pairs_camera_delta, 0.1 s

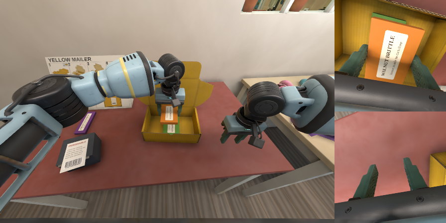R 247 112 438, -1 69 72, -100 -1 0, 46. L 9 7 504, -1 70 72, -100 -3 2, 74. Base. Head 0 46. Camera 493, 0 -69 -72

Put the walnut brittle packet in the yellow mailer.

R: position x=+0 y=+0 z=+0 | L: position x=+11 y=-1 z=+2 rotation rx=+0.3 ry=+0.1 rz=+0.3 grip=-2 | base forward=+0 left=+0 turn_left=+0.0 | head pan=-0.1 tilt=+0.0
